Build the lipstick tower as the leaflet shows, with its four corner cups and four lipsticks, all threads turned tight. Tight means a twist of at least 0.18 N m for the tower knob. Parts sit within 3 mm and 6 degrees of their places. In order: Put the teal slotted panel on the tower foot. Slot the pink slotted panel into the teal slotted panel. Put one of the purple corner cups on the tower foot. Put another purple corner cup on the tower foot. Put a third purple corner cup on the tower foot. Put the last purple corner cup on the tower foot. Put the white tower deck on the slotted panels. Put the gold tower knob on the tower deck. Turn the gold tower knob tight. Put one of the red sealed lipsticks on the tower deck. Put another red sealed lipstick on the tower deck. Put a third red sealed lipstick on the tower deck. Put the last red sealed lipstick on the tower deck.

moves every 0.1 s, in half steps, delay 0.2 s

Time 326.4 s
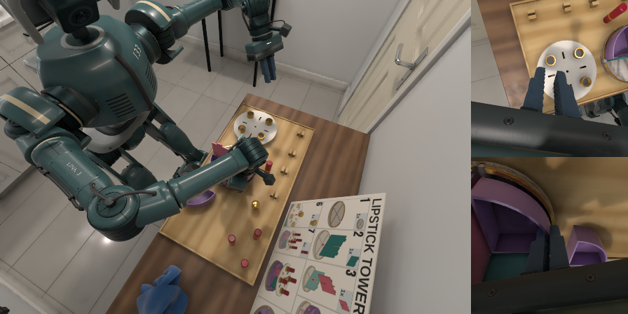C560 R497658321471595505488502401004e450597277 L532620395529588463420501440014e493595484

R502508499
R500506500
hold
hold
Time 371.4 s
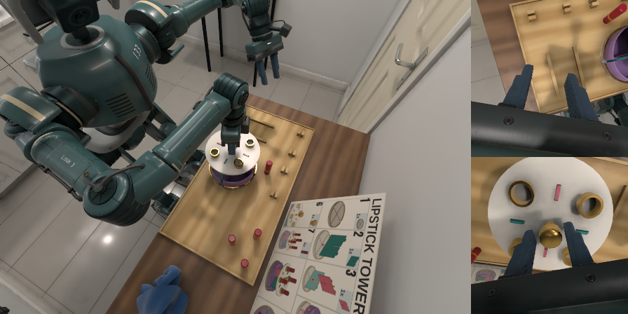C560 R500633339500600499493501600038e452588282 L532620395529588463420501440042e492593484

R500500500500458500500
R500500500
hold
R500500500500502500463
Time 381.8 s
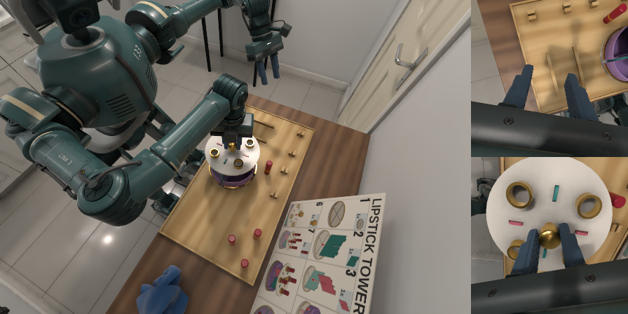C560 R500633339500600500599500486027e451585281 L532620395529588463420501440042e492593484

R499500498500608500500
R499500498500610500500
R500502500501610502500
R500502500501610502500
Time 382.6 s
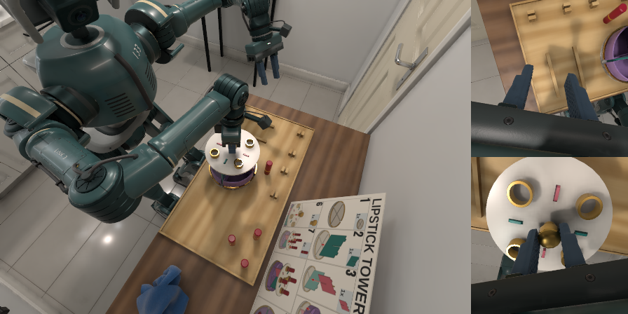C560 R500633339499600499524500403027e451582282 L532620395529588463420501440042e492593485

hold
hold
R500500500499510498500
R500500500499520498500
R500500500500526500500
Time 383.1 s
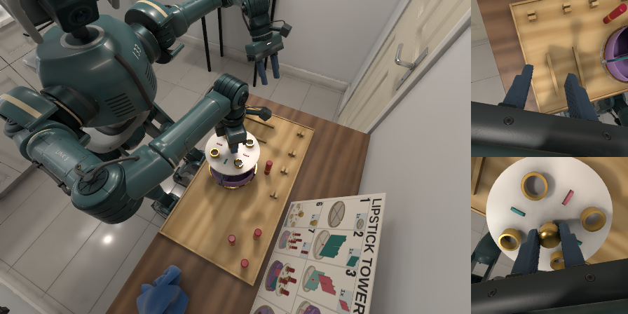C560 R500633339500600499531500405027e451582282 L532620395529588463420501440042e492593485

R500500500500526500500
R500500500500526500500
R500500500500524500500
R500500500500514500500
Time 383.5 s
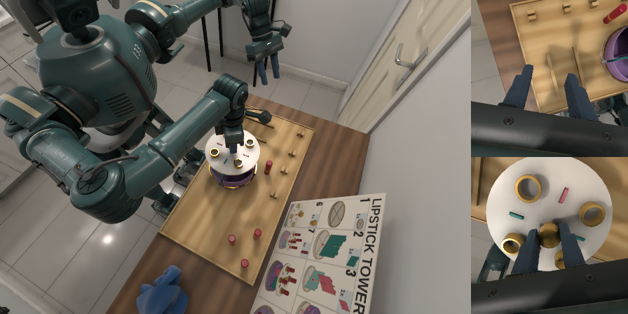C560 R500633339500600499515499401027e451581282 L532620395529588463420501440042e492593485

R500500500500506500500
hold
hold
R500500500500510500500
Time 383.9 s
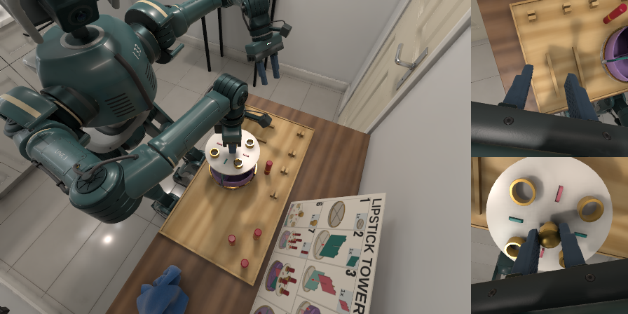C560 R500633339500600499504499400027e451581282 L532620395529588463420501440042e492593485

R500500500500516500500
hold
hold
R500500500500502500514
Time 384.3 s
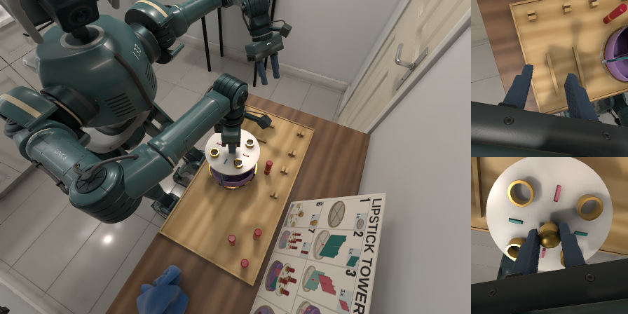C560 R500633339500600499499499400027e451581282 L532620395529588463420501440042e492593485

hold
R500500500500502500500
hold
R500498500
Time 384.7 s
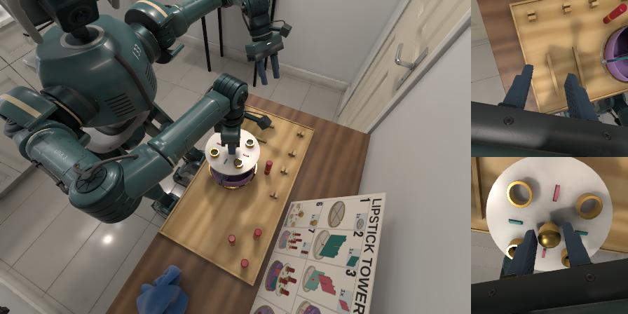C560 R500633339500600499497499400041e451581282 L532620395529588463420501440042e492593485

R500486500
R500472500
R500460500
R500456500
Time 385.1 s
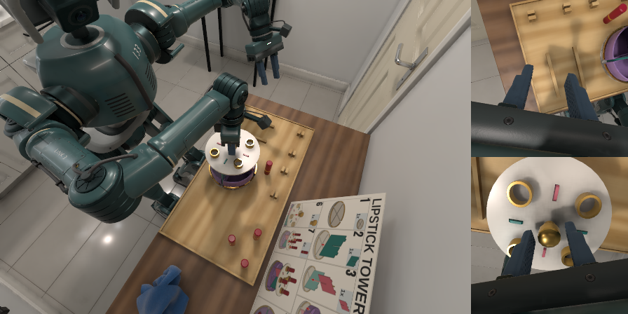C560 R500631339500600499496499400041e451579282 L532620395529588463420501440042e492593485

R500462500
R500474500
R500488500
hold
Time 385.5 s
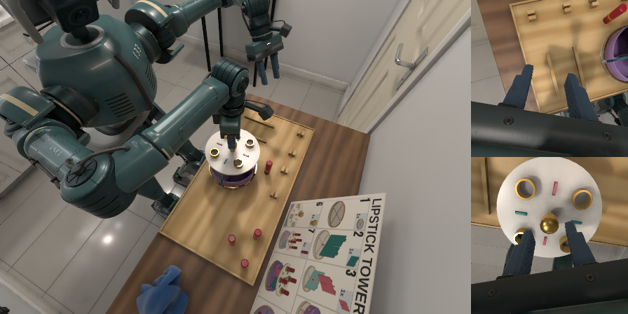C560 R500624339500600499496499400041e450576283 L532620395529588463420501440042e492593485

R500500500
hold
R500500497
R497504484500502497500
R497508466499506493500
R494512441497510487500
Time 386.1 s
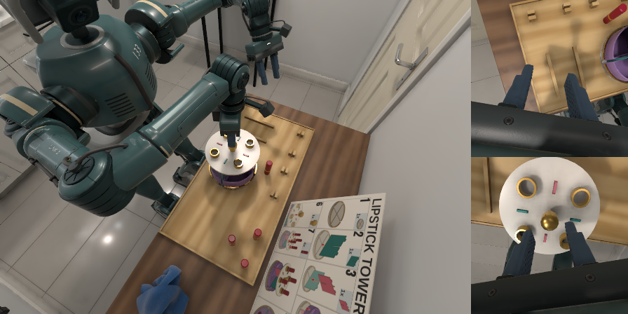C560 R500622339500600499497499400041e450575283 L532620395529588463420501440042e492593485

R491516423495514483500
R489518411494516481500
R488520404496518480500e432508437
R488520401496518480500e426508440
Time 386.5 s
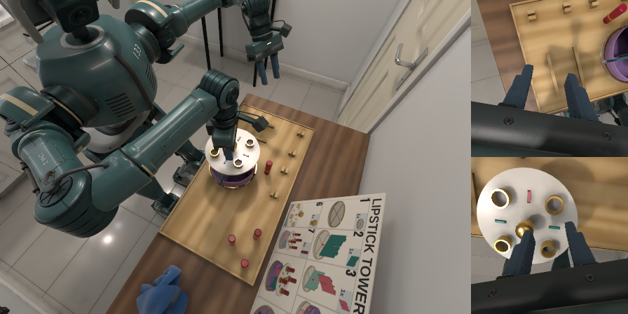C560 R499625327509600497489498401041e443577273 L532620395529588463420501440042e492593485

R489520403496516480500
R491526404494516481500
R492530406494516481500
R494530417495514483500
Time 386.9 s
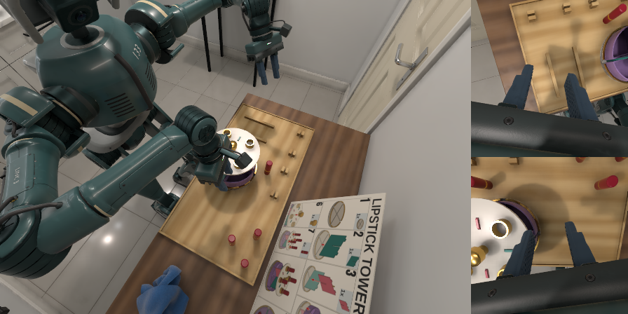C560 R496629307523597492476497403041e427579260 L532620395529588463420501440042e492593485

R498532430497512487500
R500534442496510490500
R503536452496508490500
R505538461498506491500
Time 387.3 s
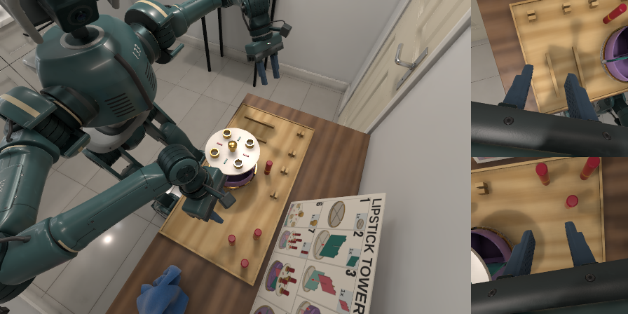C560 R495636289534593486466499406041e414585253 L532620395529588463420501440042e492593485

R506542468498504494500
R507536481
R506528489
R505514496
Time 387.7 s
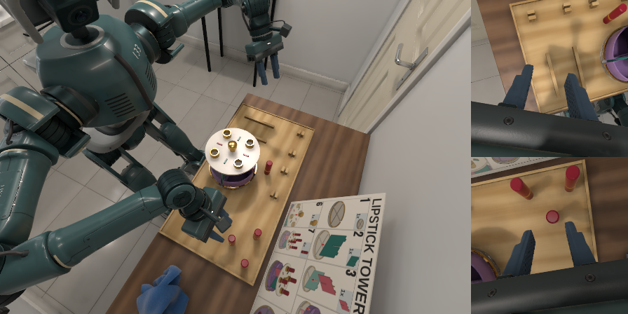C560 R497644280539590483462499408041e410590251 L532620395529588463420501440042e492593485

hold
hold
R504512499500502500500
R510526496
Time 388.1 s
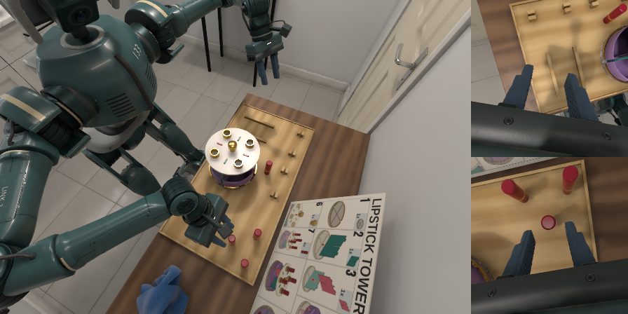C560 R498648279539590483461499408041e410592251 L532620395529588463420501440042e492593485

R516536494e514508504
R517538493e514508504
R514530495
R509522495
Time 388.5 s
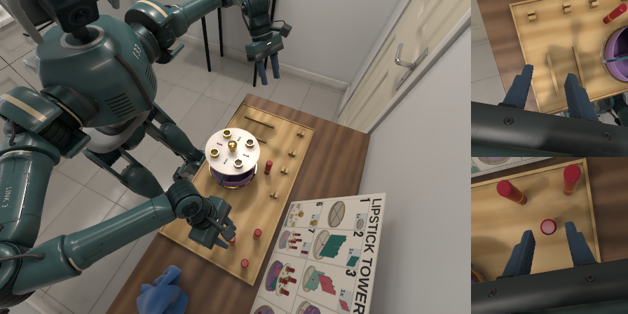C560 R500653278539590482460499408041e412593251 L532620395529588463420501440042e492593485

R506512498
hold
R500500500
R500500500502500499460
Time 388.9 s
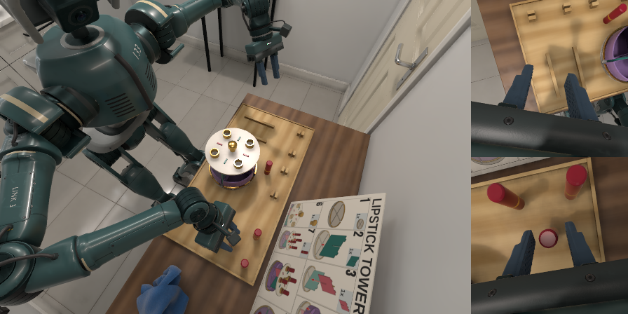C560 R502658277539590482460499408041e414595252 L532620395529588463420501440042e492593485

hold
R500500500500500500500
hold
hold
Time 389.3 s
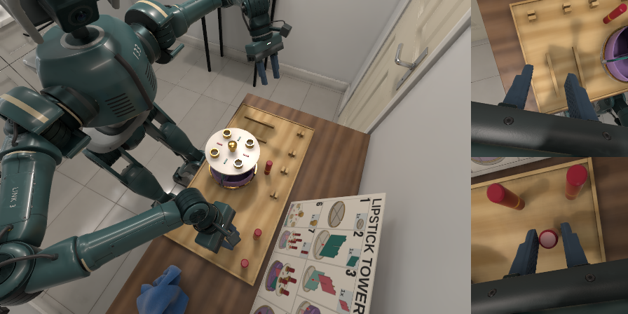C560 R502658277540590483460500408026e414595252 L532620395529588463420501440042e492593485

hold
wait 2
R500480500
R500460503
R499436511500498500500
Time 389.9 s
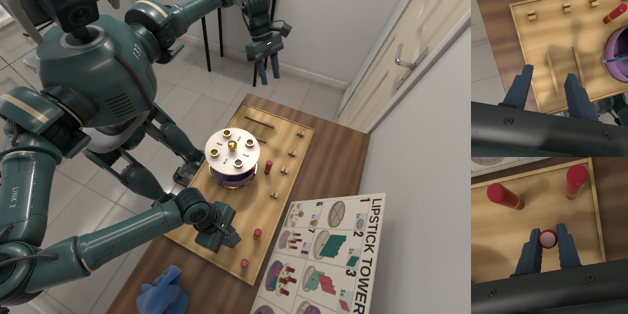C560 R502656277540590483461500408020e414595252 L532620395529588463420501440042e492593485

R499418520500494500500
R499408538500488500500
R498414555500484500500e511458509
R497424572500480500500e520458514
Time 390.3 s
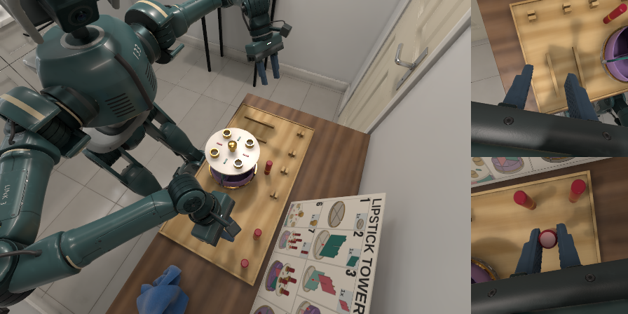C560 R502642280540590484463500407020e413591252 L532620395529588463420501440042e492593485

R496432581500478500500
R496442589500476500500
R496450596500474500500
R495458600500472500500
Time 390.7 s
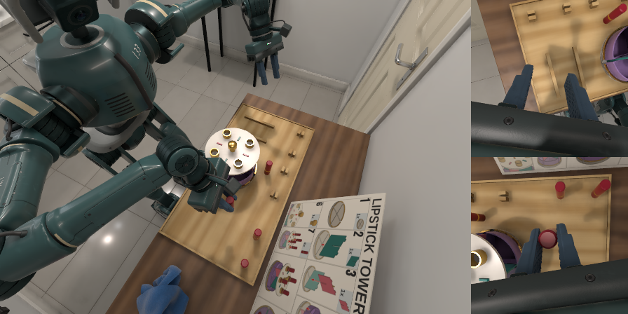C560 R501626296542590490478499402020e417582255 L532620395529588463420501440042e492593485

R495464603501470502500
R495470603501470502500e543472534
R494474606500470500500
R493480607500470500500
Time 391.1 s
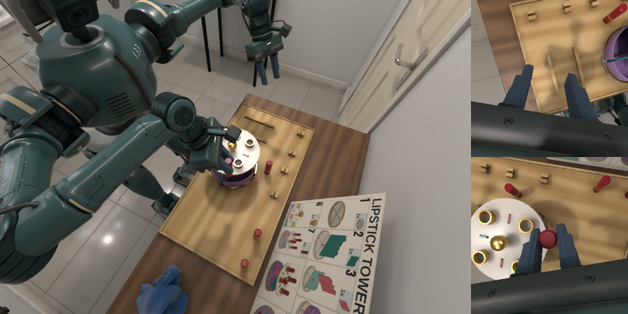C560 R499617318543590499499499400020e425577260 L532620395529588463420501440042e492593485

R493484604500470500500
R494492593502474499500
R495504579502478499500
R497518564500482500500
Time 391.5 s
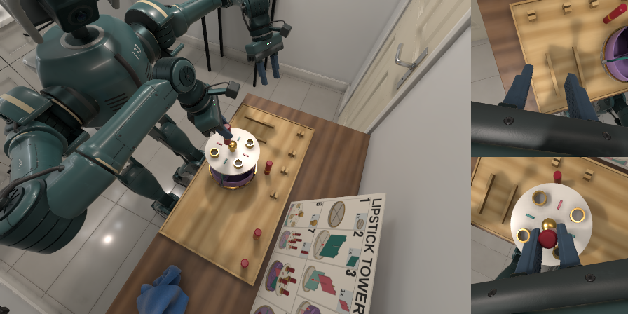C560 R497614342542590508524498403020e438571271 L532620395529588463420501440042e492593485

R497530548500486500500
R497534527500492500500
R498530510
R501516502
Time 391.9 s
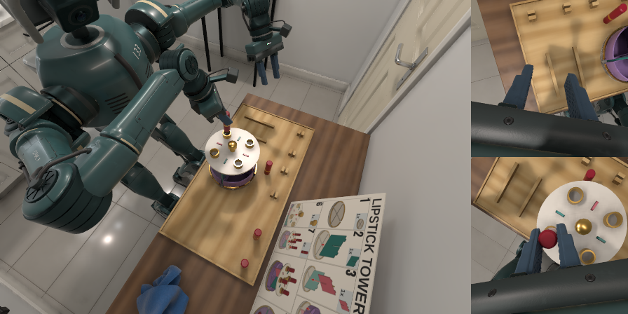C560 R496618353541590513533498406020e443572276 L532620395529588463420501440042e492593485

R500506500
hold
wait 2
R500504500501500502500
R500508500
